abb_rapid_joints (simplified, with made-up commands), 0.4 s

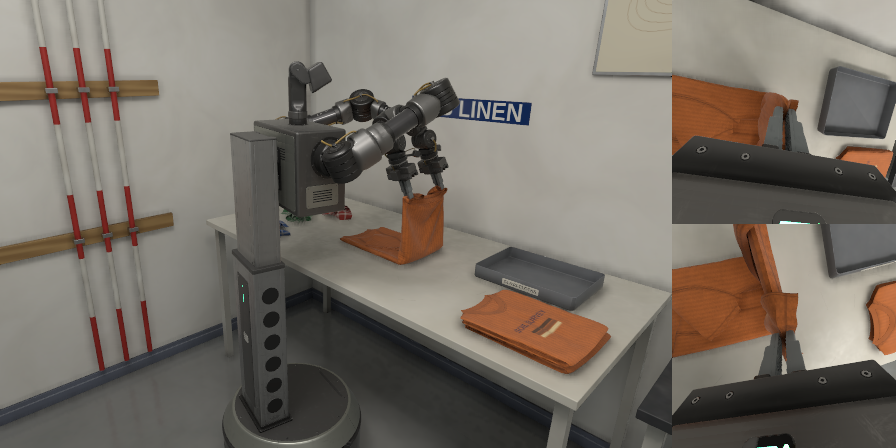R joints 120 10 -107 129 -79 4 15, 443 -126 281, 29 -15 -94, 17 -96 20, 8. L joints 112 -12 -115 67 -59 10 4, 639 -81 281, 38 -13 -92, 15 -97 19, 6. Torso joints 780. Base. Camera -647 -1426 736, 48 81 -32, 86 -51 1
T_ROB_R: MoveAbsJ [119.6,9.7,-106.8,129.4,-78.7,4.3,14.9], v10, fine, tool0;
T_ROB_R: g_MoveTo 7.8;
T_ROB_L: MoveAbsJ [111.9,-11.8,-115.5,67.0,-59.0,10.4,4.4], v10, fine, tool0;
T_ROB_L: g_MoveTo 6.0;
Set_torso [779.6];
Set_base [0.0,0.0,0.0];

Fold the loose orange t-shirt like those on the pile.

T_ROB_R: MoveAbsJ [119.7,10.3,-106.8,130.2,-78.8,4.4,15.8], v20, fine, tool0;
T_ROB_R: g_MoveTo 7.5;
T_ROB_L: MoveAbsJ [111.8,-12.9,-115.5,65.5,-58.8,11.2,3.5], v30, fine, tool0;
T_ROB_L: g_MoveTo 7.3;
